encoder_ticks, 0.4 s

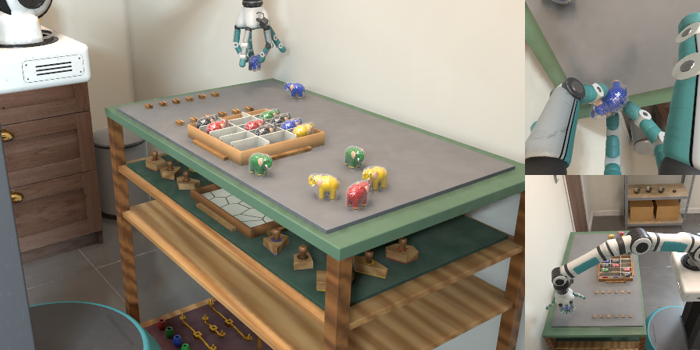R joints -15 65 48 0 65 -95, 773 187 106, 4 1 -100, -34 94 0, 30, tips 0 -23 147, 104 -33 137, 13 19 147, -13 19 147, -102 -33 138. Torso joints 679. Base. Camera -307 -1413 522, 53 76 -38, 82 -57 0
1881,2786,2594,2049,2785,963,30,0,-23,147,104,-33,137,13,19,147,-13,19,147,-102,-33,138,679,0,0,2048

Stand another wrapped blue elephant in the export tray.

1935,2624,2895,2049,2651,936,15,0,-19,145,104,-33,137,13,16,146,-12,15,146,-106,-35,134,679,0,0,2048
